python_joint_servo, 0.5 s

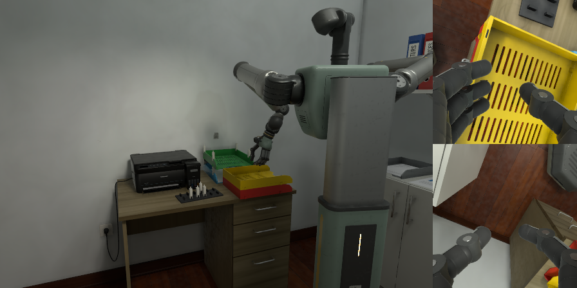R joints 144 64 -139 111 -84 19 -6, 457 -418 381, 1 -1 -100, -71 71 -1, 28, tips 0 -24 145, 23 102 129, 0 22 147, -23 102 130. L joints 110 17 -135 123 -73 -6 41, 423 236 204, 11 41 -90, 83 46 31, 29, tips 0 25 145, 23 -22 147, 0 -22 147, -23 -23 147. Torso joints 818. Base. Camera -1007 585 582, 98 -9 -19, -9 -100 -1
right.servo_j([2.505, 1.114, -2.424, 1.939, -1.459, 0.332, -0.107])
right.gripper.move(0.028)
right.move_thumb(0.000, -0.024, 0.145)
right.move_index(0.023, 0.102, 0.129)
right.move_middle(0.000, 0.022, 0.147)
right.move_ring(-0.023, 0.102, 0.130)
left.servo_j([1.915, 0.294, -2.350, 2.144, -1.273, -0.105, 0.712])
left.gripper.move(0.029)
left.move_thumb(0.000, 0.025, 0.145)
left.move_index(0.023, -0.022, 0.147)
left.move_middle(0.000, -0.022, 0.147)
left.move_ring(-0.023, -0.023, 0.147)
torso.move(0.818)
base.move(0.000, 0.000, 0.000)

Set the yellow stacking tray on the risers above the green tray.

right.servo_j([2.508, 1.115, -2.423, 1.940, -1.462, 0.332, -0.107])
right.gripper.move(0.027)
right.move_index(0.023, 0.102, 0.130)
right.move_ring(-0.023, 0.102, 0.129)
left.servo_j([1.770, -0.011, -2.365, 1.995, -1.323, -0.117, 0.773])
left.move_thumb(0.000, 0.024, 0.145)
left.move_ring(-0.023, -0.024, 0.147)
